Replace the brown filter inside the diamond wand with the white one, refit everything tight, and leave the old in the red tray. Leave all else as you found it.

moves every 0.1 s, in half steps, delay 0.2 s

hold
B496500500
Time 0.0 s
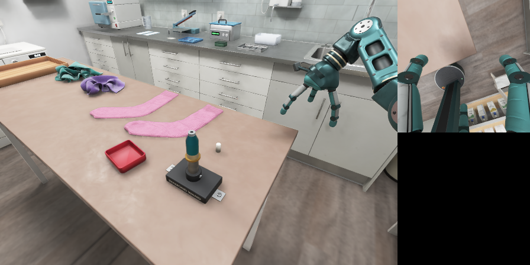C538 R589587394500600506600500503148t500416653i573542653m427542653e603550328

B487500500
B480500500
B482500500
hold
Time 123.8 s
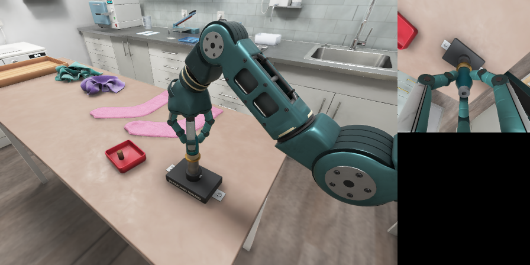C538 R492579345500600500588500453025t500479651i519511651m482511652e552553299

R501498499500496500500t500499500i499500500m501500500
R501498499500494500500i501500500m499500500
R501500499500492500500t500499500i501501500m499501500
R501500499500490500500t500499500i501501500m498501500
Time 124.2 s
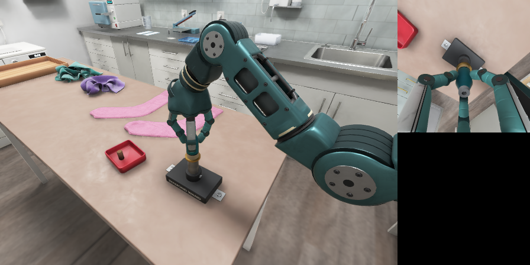C538 R492579345500600500590500455029t500478652i520512652m481511652e552553299

R501500499500480500500t500498500i502501500m498501500
R501500499500450500500t500497499i502501499m497501499
R500500500500418500500t500497499
R500500500500400500500t500499500m499501500
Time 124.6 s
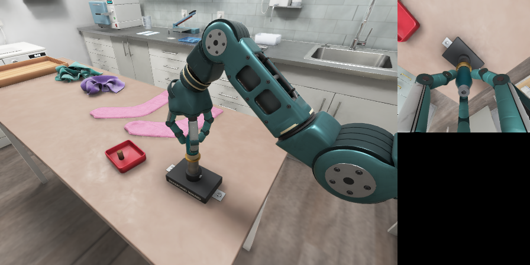C538 R492579344500600500599500483034t500475652i522513652m478512652e552553301

R500500503500392500500t500499500i501500500m498501500
R500500503500390500500t500499501m498501501
R499498501499392501500i501501501
R497498500499412501500t500498501
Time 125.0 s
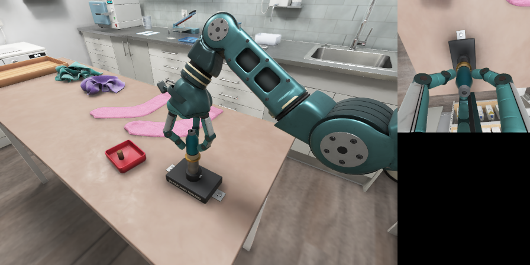C538 R492579345501600501586499551036t500474652i523513651m477513652e551543309

R499498499500434500500
R500500500500444500500
R500500500500450500500i501500500
R500500500500468500500
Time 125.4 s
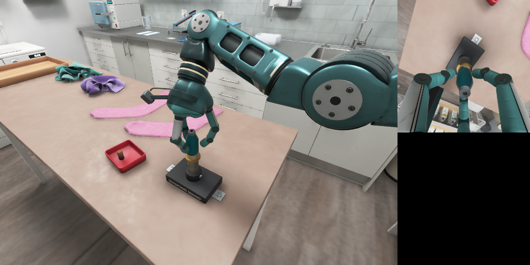C538 R492579345500600500545500589039t500472652i524514652m476514652e546528313

R500500500
hold
hold
R500500500500504500500t500503500i498499500m502499500
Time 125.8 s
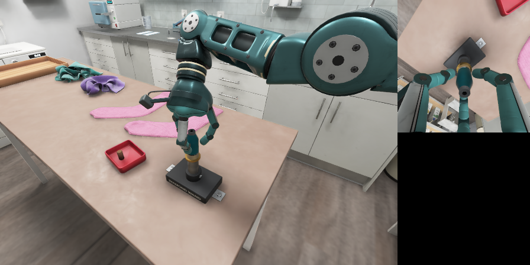C538 R492579345500600500532500595039t500472652i524514652m476514652e544520314

R500500500500506500500t500505500i496498500m504498500
R500500500500506500500t500505500
R501500499500506500500t500505500i496498500m504498500
R501500499500506500500t500505500i496498500m504498500
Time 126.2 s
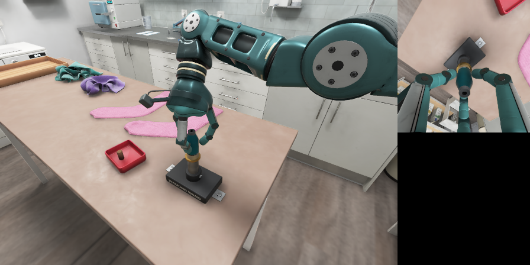C538 R492579345500600500535500594032t500476652i522513652m479512652e545522314

R500500500500512500500t500505500i499499500m504498500
R500502500500528500500t500501500m501499500
R500502500500546500500t500507497i491495496m509495496
R501502501500570500500t500513493i482490491m517490490
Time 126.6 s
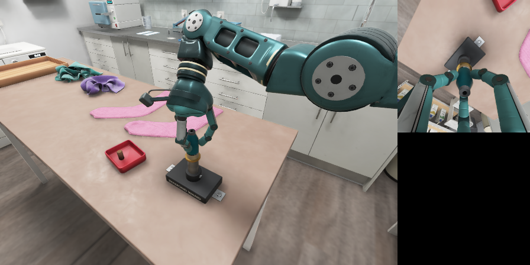C538 R492579345500600500550500587029t500479653i521512653m480511653e546528313

R501502501500588500500t500517491i478487487m522488487
R500500500500594500500i479488488
R500500500500596500500
R501500499500596500500
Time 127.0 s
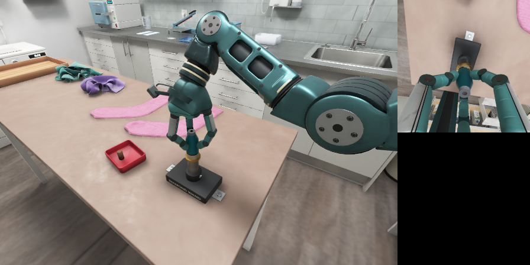C538 R492579345500600500592500539025t500480652i519511652m482511652e551543308

R501498499500596500500
R501500499500596500500
R501500499500590500500
R503498497500556500500
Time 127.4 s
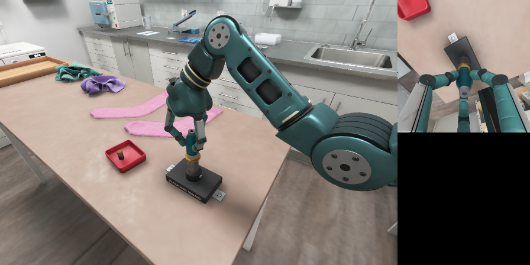C538 R492579345500600500595500468025t500480652i519511652m482510652e552552301

hold
hold
hold
Rt500508496i489494495m510494495
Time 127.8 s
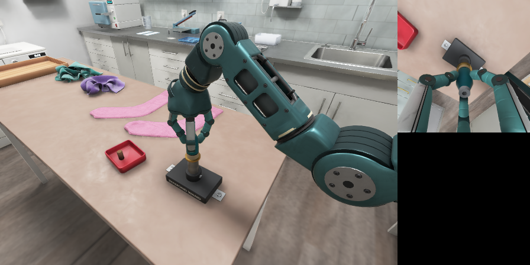C538 R492579345500600500588500453025t500480652i519511652m482510652e552554299

R503498497500496500500t500501500i499500500m501500500
R503498497500492500500t500499500i501500500m499500500
R501500499499492499500t500499500i501501500m499501500
R501500499499490499500t500499499i502501499m498501499
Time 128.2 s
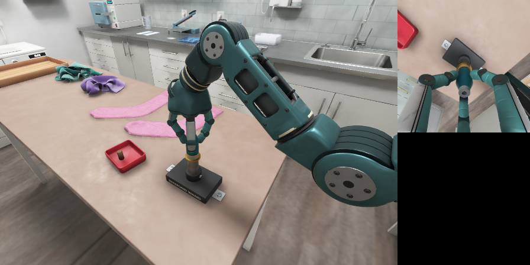C538 R492579345499600500589501455028t500478653i520512652m481511652e552554299

R501500499500480500500t500498500i502501500m498501500
R501500499500448500500t500495500i504502500m496502500
R500500500500416500500t500494500i503501501
R500500500500400500500m497502501
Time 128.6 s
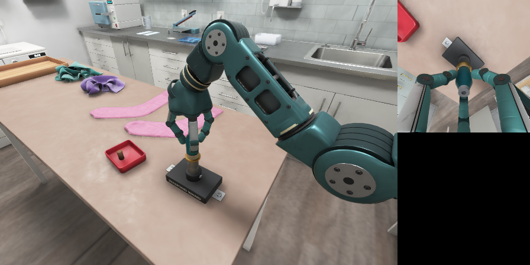C538 R492579344500600500599500484035t500474652i523513652m478513652e552553301

R500498503500394500500t500498500
R500498503499390501500
R499500501499394501500t500501500
R499500499499414501500
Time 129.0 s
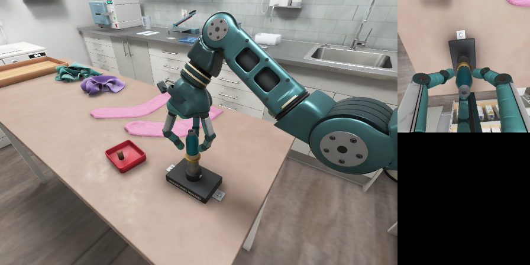C538 R492579345501600500586499551040t500471652i524514653m476514653e551543309

R499498499500434500500
R499500501500444500500
R499500501500450500500
R501498499500468500500
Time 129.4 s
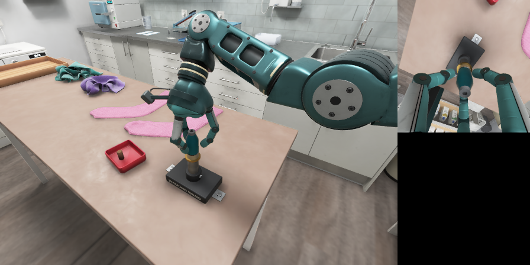C538 R492579345500600500541500591040t500472652i524514653m476514653e546527313

R501500499500488500500
hold
hold
hold
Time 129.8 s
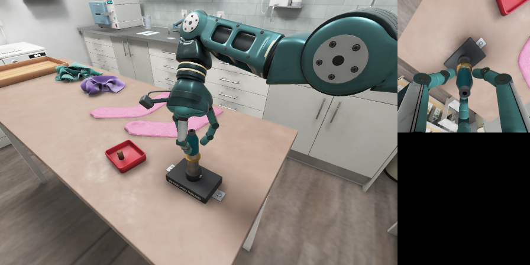C538 R492579345500600500532500595040t500472652i524514653m476514653e544520315

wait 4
R500502500500502500500t500505500i495497500m505497500
R500502500500504500500
R500500500500506500500
R500498500500506500500t500505500i495497500m505497500
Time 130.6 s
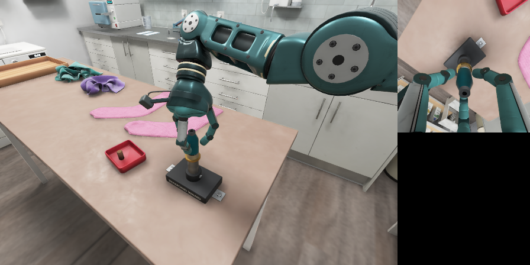C538 R492580345500600500534500594033t500475652i522512653m479512653e545521314

R501500499500508500500i500500499m501499499
R501500499500512500500t500505500i500500499
R500500500500528500500t500503499i493496497m506496497
R500500500500546500500t500508496i484491493m515492493
